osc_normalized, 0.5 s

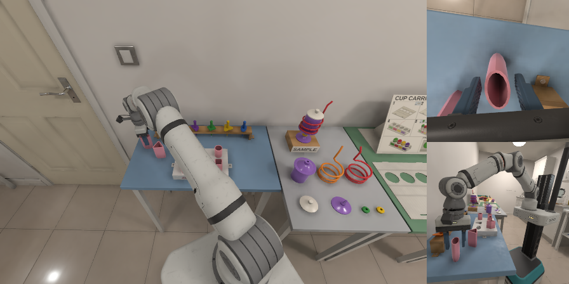R 745 154 62, 0 0 -100, 97 -23 0, 46. Base. Head -25 48. Camera -4 117 768, 61 -28 -74, -42 -91 0

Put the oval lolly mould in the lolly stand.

[0.001, 0.000, 0.019, 0.000, 0.000, 0.000, 0.65, 0.000, 0.000, 0.000, 0.000, 0.000]
